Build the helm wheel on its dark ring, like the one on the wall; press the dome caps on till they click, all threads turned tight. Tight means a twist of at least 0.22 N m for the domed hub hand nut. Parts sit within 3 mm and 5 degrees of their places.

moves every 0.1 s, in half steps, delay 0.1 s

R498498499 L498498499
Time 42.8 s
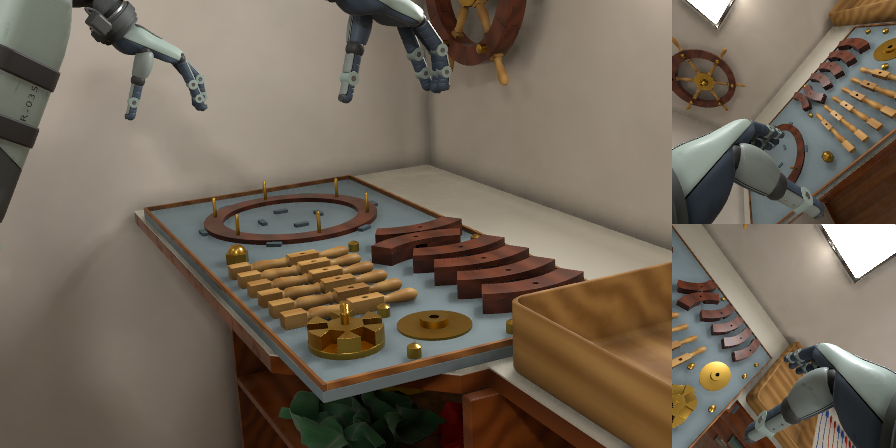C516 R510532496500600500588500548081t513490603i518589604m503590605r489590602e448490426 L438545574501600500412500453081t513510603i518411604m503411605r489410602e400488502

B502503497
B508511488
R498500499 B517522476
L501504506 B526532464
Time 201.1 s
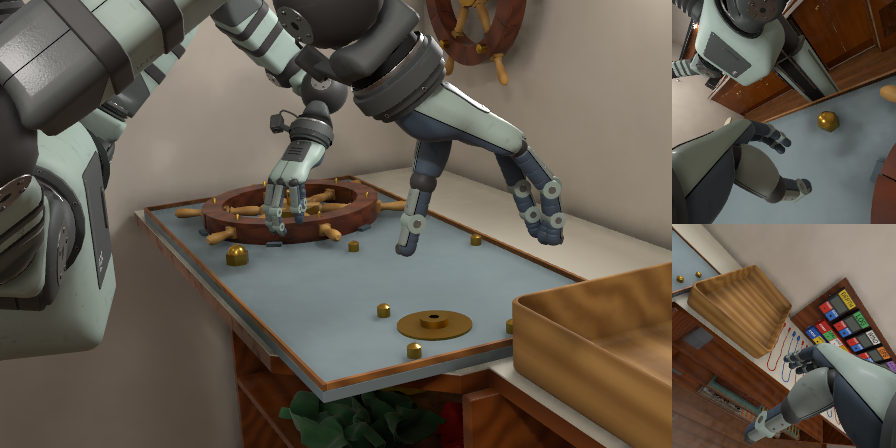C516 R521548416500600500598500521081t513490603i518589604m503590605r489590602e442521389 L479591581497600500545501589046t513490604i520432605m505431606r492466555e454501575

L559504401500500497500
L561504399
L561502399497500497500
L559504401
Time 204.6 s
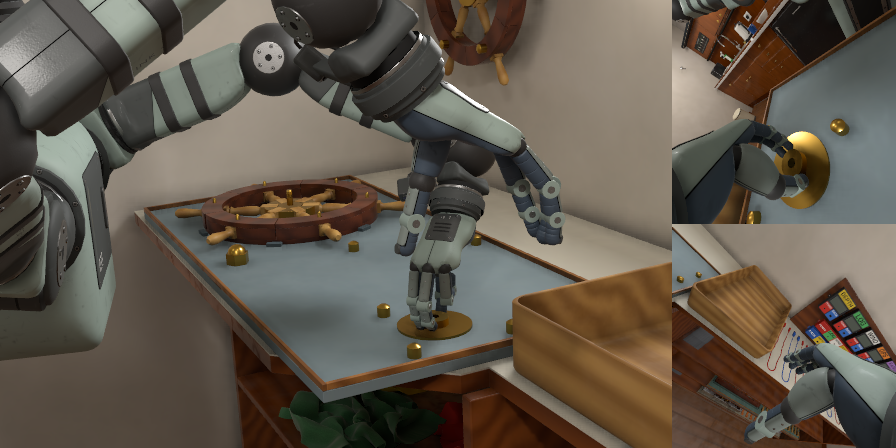C516 R521548415500600500598500521081t513490603i518589604m503590605r489590602e441521389 L521601514500600500545500589031t513484605i520440605m505440605r492466555e476529557

Lt500495500i500505500m500505500
Lt500499500i500501500m500501500
Lt500493499i500502499m500502499
Lt501486497i499505499m500505498r500500498
Lt501481495i499508498m500508497
L497492503t501483495r500500497
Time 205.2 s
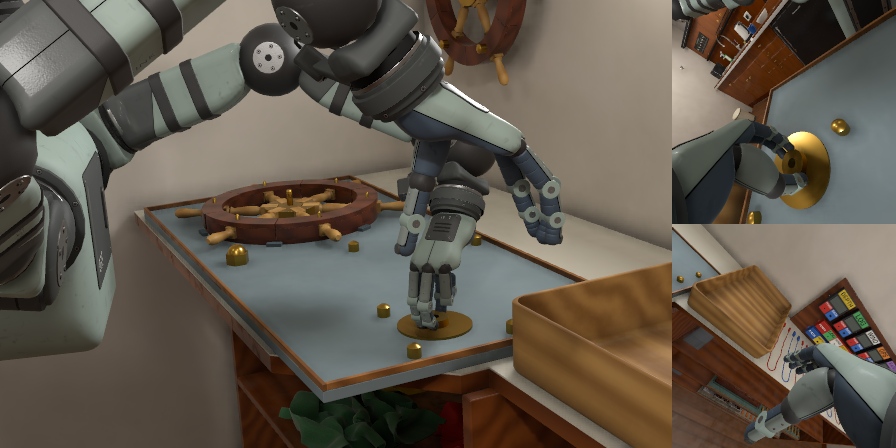C516 R521548415500600500598500521081t513490603i518589604m503590605r489590602e441521389 L521601514500600500545500589027t513482605i520442605m505442605r492466554e476529557

L496478502t501483495i499510497m499509497
L492462516r500500498
L481452544t502483496r500500498
L468456575r500500498
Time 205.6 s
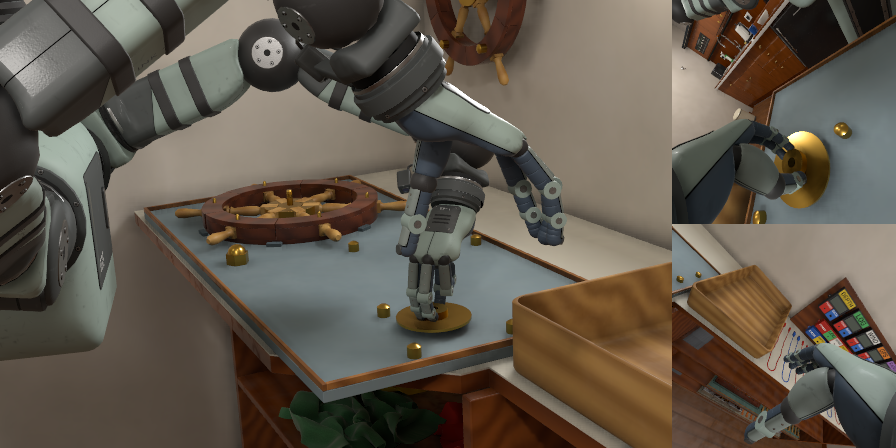C516 R521548415500600500598500521081t513490603i518589604m503590605r489590602e441521389 L520596516500600500545500589026t512481604i520443605m505442605r492466552e474524560

L461470600
L456484615r500500498
L454488618
L454490618
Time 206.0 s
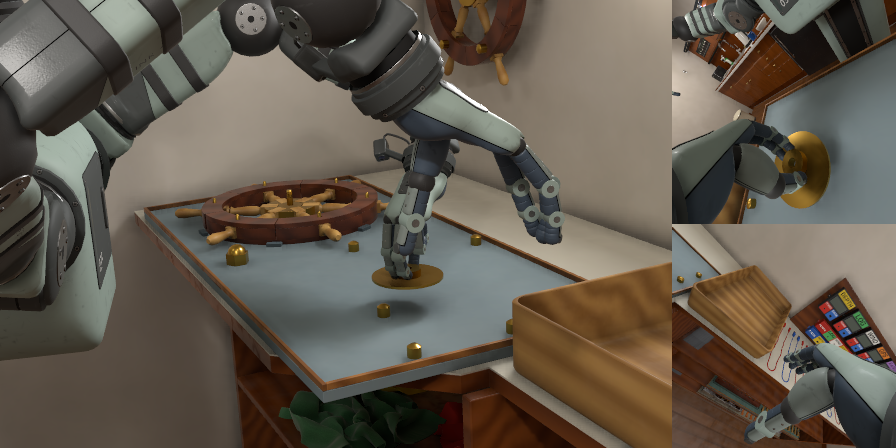C516 R521547416500600500598500521081t513490603i518589604m503590605r489590602e441521389 L512591537501600499545500589026t513481604i520443605m504443605r492466549e467514569

L454490618r500499499
L454490618
L455488616
L454488615r500499499
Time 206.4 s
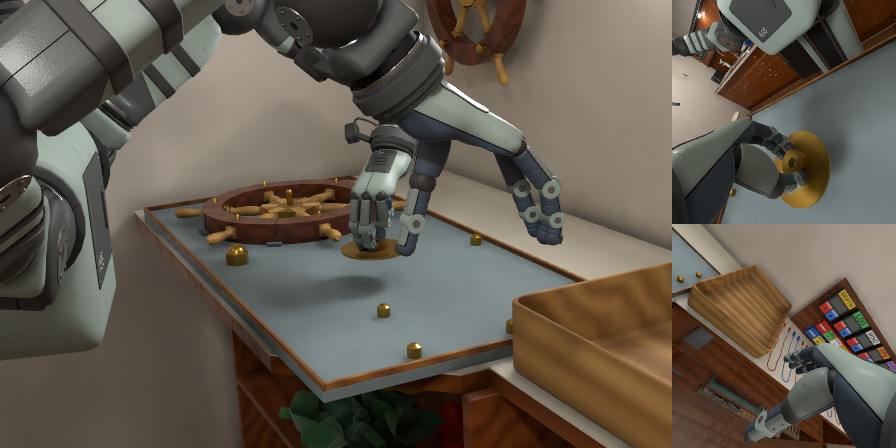C516 R521548415500600500598500521081t513490603i518589604m503590605r489590602e441521389 L503589561501600499545501589026t513481604i520443605m504443605r492465548e461509579

L454488618e466498563
L454490618e461502569
L454490618e458510572
L454490615e461518572
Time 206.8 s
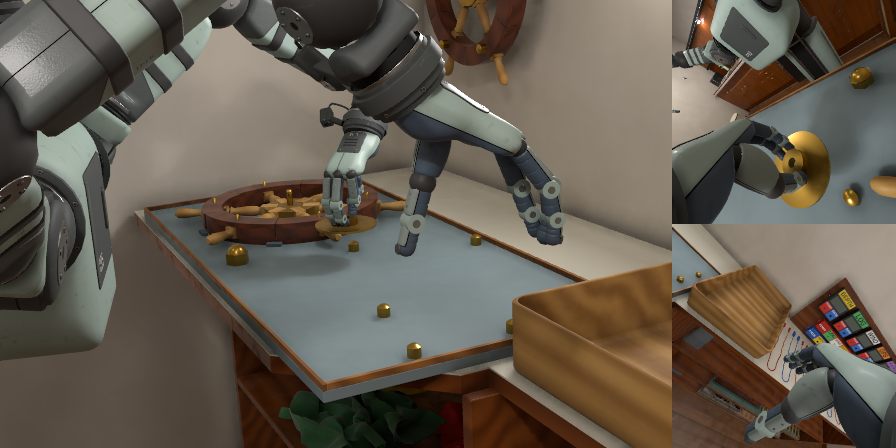C516 R521548416500600500598500521081t513490603i518589604m503590605r489590602e441521389 L493587586501600499545501589026t513481604i520443605m504443605r492465547e452509592

L455488616e457526576
L455488616e450534578
L455490616e445540579
L454490615
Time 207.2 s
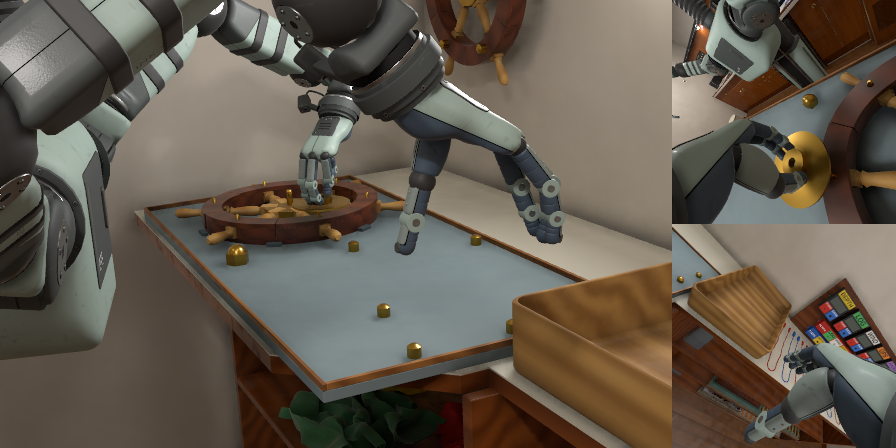C516 R521548416500600500598500521081t513490603i518589604m503590605r489590602e442521389 L484585610500600499545501589026t513481604i520443605m504443605r492465547e442516609

L454488615
L456490609e463540542
L460494597e481526523
L471500572t500482496m501508498r499499499e497516510
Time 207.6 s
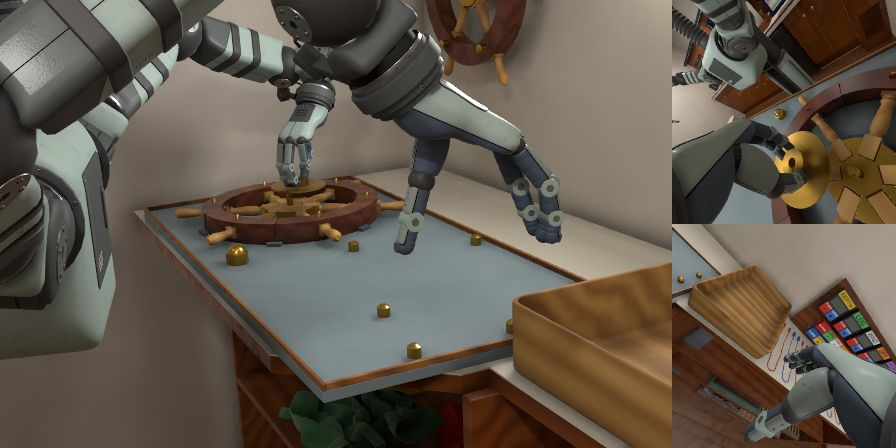C516 R521547416500600500598500521081t513490603i518589604m503590605r489590602e442521389 L475584634500600499545501589026t513481604i520443605m504443605r492465547e433524618

L483512543e507512504
L493516518
hold
L498498499
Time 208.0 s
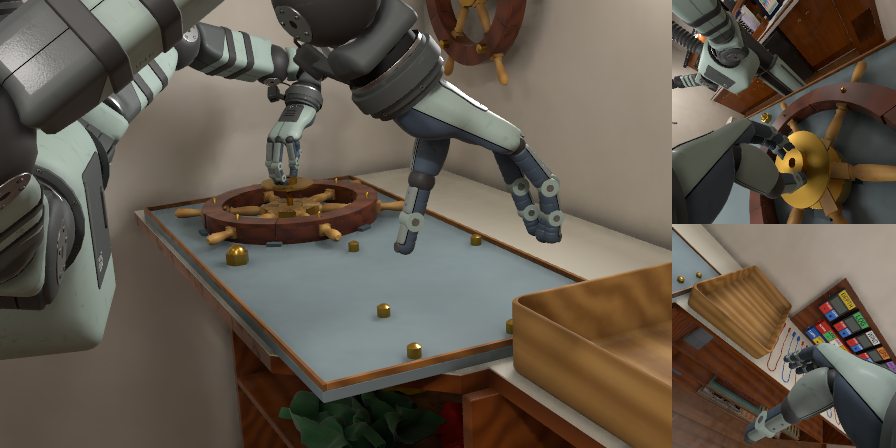C516 R521547416500600500598500521081t513490603i518589604m503590605r489590602e442521389 L472587643500600499545501589026t512481605i520443605m506443606r491464546e433526619

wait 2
Lt502482495m500508497
L500498497
hold
L498498496
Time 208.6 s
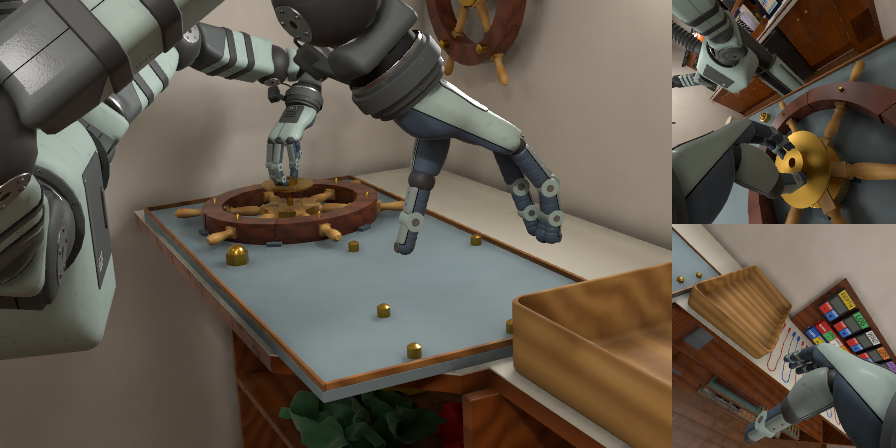C516 R521547416500600500598500521081t513490603i518589604m503590605r489590602e442521389 L472587642500600499546500589026t512481605i520443605m506442606r491464546e434526619

hold
hold
hold
L498500499497500497500t503482495
L498502499495500493500
